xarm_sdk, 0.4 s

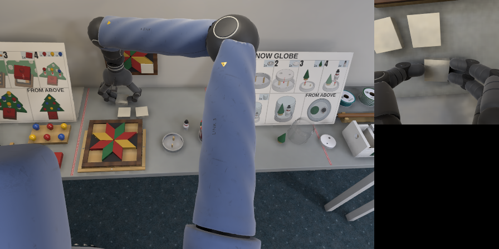R 749 223 14, 0 0 -100, -17 99 0, 43, tips 0 -33 158, 15 33 161, -15 33 161. Base. Camera 78 -155 859, 59 8 -80, 23 -97 7
arm.set_servo_cartesian([748.6, 223.3, 14.0, 179.8, -0.1, -170.3])
arm.set_gripper_position(240)
arm.move_thumb(0.0, -32.6, 158.4)
arm.move_index(15.2, 32.8, 161.3)
arm.move_middle(-15.2, 32.9, 161.5)
base.move(0.0, 0.0, 0.0)

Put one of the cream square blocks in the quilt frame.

arm.set_servo_cartesian([748.5, 223.6, 14.0, 179.8, -0.1, -170.3])
arm.set_gripper_position(143)
arm.move_thumb(0.0, -24.7, 156.4)
arm.move_index(15.2, 26.4, 158.7)
arm.move_middle(-15.2, 25.5, 158.5)
